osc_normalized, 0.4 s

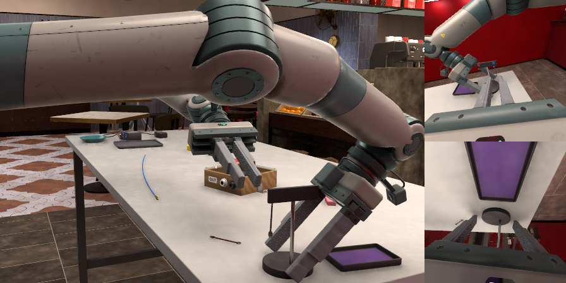R 620 -236 20, -66 10 -74, -15 -99 0, 105. L 592 -143 127, 2 -93 -37, -100 -2 0, 19. Camera 314 -841 304, 29 94 -15, 96 -29 0

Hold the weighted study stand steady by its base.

[0.010, 0.001, 0.006, 0.000, 0.000, 0.000, -0.68, 0.003, 0.004, 0.002, 0.000, 0.000, 0.000, 0.70]
